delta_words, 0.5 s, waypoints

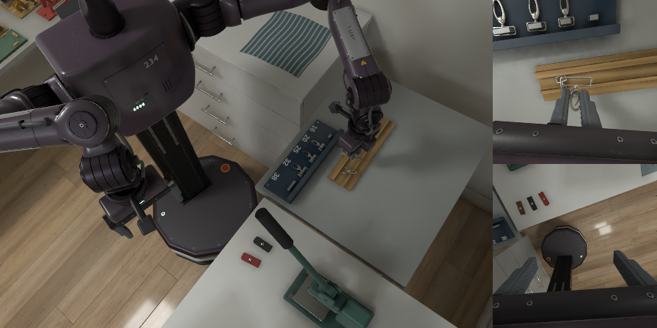R -269 712 266, 0 100 0, -79 0 -61, 110. L 198 1003 537, 0 100 0, 77 0 64, 15. Base. Camera 1090, -10 88 46, 99 11 0

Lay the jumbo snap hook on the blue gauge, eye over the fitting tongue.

R right 0 L left 65 down 1 near 16 cw 54 close 2 B500500500
